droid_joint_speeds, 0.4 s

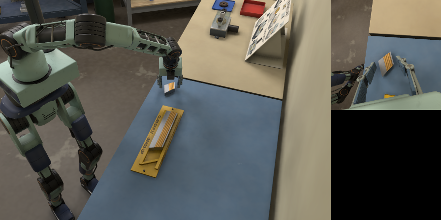R joints -11 65 52 89 -36 45 -66, 358 461 902, -24 27 -93, 73 68 1, 70. Torso joints 436. Camera 1077 -382 1852, -47 53 -71, 74 67 1

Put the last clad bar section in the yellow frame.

[-0.02, 0.02, -0.02, 0.00, -0.01, -0.03, 0.01, 0.49, 0.000]
